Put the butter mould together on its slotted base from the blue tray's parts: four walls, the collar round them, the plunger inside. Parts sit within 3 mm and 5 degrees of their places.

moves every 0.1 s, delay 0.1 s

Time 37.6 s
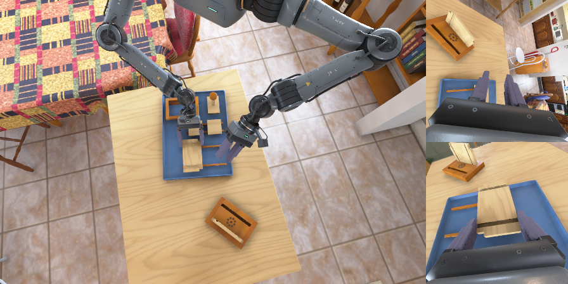C572 R476752328510559420401504490085e401684418 L509698300447557437424436506034e618641366

R514473479505491488500 L505511507502484508500
R516475478507491486500 L506512507502484507500
R515476478507491486500 L506513507502484507500
R515476478506490486500 L506512507502484508500
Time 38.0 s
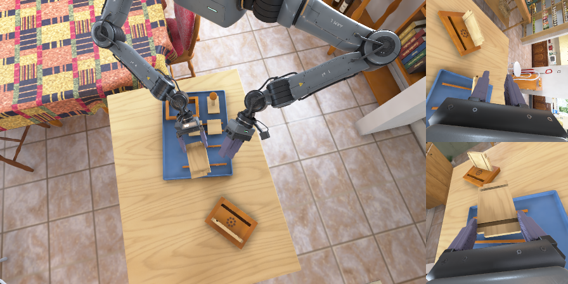C572 R483740319533562429406525479085e401681416 L511703303458554427433428486034e617641364

R515475479507490486500 L507512507503484508500
R515475480507490486500 L506512507503485508500
R515476480506491487500 L505512505502486507500
R513479483505492488500 L501515500501488505500
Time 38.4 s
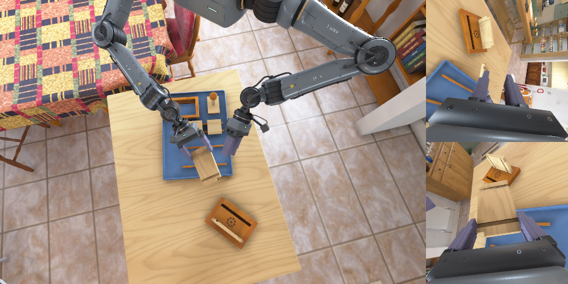C572 R490730310555560442417547469085e406676409 L514708306469552421447421469034e613642359

R511482485504493490500 L496517493501490504500
R507487489503495493500 L492515490e482509482
R505490492502497495500 L493511490500498501500
R503495496 L496506494
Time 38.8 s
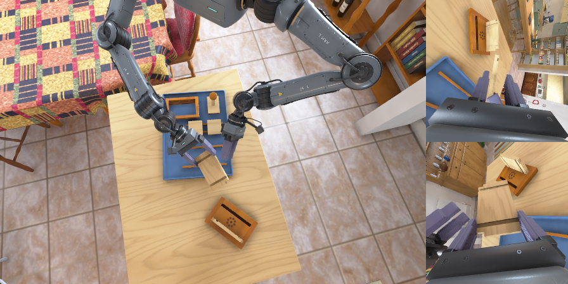C572 R493724305567555450426558465085e411672405 L512715303474552419453420463034e605646350

R501498499
R500500500500500500500
R500500500
L500501499
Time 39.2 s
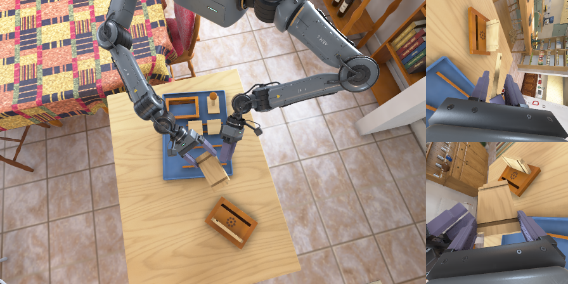C572 R494723304567555450426558465085e412672404 L511715302474552419453420463034e604646350

L497504495
L493508491
L491509489
L492509489
